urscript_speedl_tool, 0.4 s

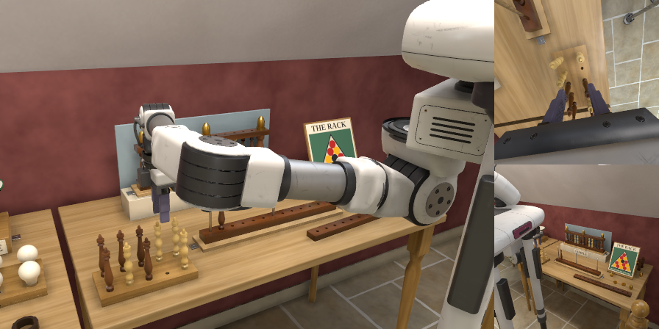R -187 455 846, 0 100 1, 49 1 -87, 41. Base. Camera 635, 1 36 93, 100 -3 0

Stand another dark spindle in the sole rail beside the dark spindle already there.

speedl(in_tool([-0.084, 0.038, 0.045, 0.00, 0.00, 0.00]), a=5)
rq_move(161)
set_base([0.000, 0.000, 0.000])
